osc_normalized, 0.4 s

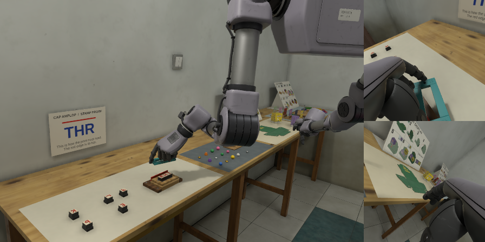R 630 -335 90, 36 -21 -91, 91 -13 39, 96, tips 15 -12 123, 26 105 124, 5 106 125, -16 106 122, -40 102 103. L 304 414 81, 37 10 -92, 46 -88 9, 60, tips 15 4 124, 25 -97 126, 5 -45 63, -12 -43 56, -28 -40 51. Base. Camera -667 465 478, 96 -12 -24, -11 -99 5

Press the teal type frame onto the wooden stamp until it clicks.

[0.000, 0.000, 0.000, 0.000, 0.000, 0.000, -1.00, 0.000, 0.000, 0.000, 0.000, 0.000, 0.000, 0.000, 0.000, 0.000, 0.000, 0.000, 0.000, 0.000, 0.000, 0.000, -0.232, -0.020, -0.025, -0.144, 0.156, 0.385, 0.07, 0.000, 0.000, 0.000, 0.000, 0.000, 0.000, 0.000, 0.000, 0.000, 0.000, 0.000, 0.000, 0.000, 0.000, 0.000, 0.000, 0.000, 0.000]
